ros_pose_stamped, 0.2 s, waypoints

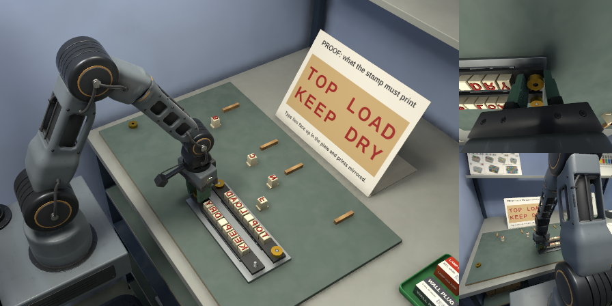R 418 -20 55, 0 0 -100, -15 99 0, 30. Base. Camera -12 -851 1070, 39 62 -69, 84 -54 0
pose: {position: {x: 0.4178, y: -0.0204, z: 0.0552}, orientation: {x: -0.074, y: 0.997, z: 0.000, w: 0.002}}
gripper: {position: 0.0302}
base: {forward: 0.0000, left: 0.0000, turn_left: 0.000}

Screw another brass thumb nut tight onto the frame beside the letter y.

pose: {position: {x: 0.4175, y: -0.0208, z: 0.0558}, orientation: {x: -0.076, y: 0.997, z: 0.000, w: 0.002}}
gripper: {position: 0.0401}
